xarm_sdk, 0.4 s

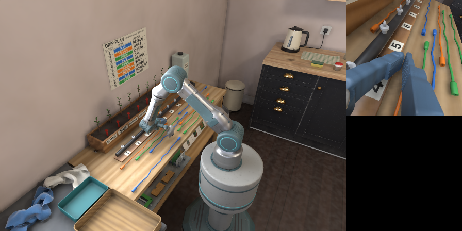R 474 -268 29, -14 -86 -50, -99 16 1, 3. Base. Camera 92 916 1001, 21 -77 -60, -97 -25 -1
arm.set_servo_cartesian([474.3, -268.4, 29.0, 179.0, -60.3, -98.3])
arm.set_gripper_position(27)
base.move(0.0, 0.0, 0.0)

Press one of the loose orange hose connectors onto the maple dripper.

arm.set_servo_cartesian([453.7, -261.9, 29.4, 179.0, -60.2, -98.3])
arm.set_gripper_position(61)
base.move(0.1, 0.0, 0.0)
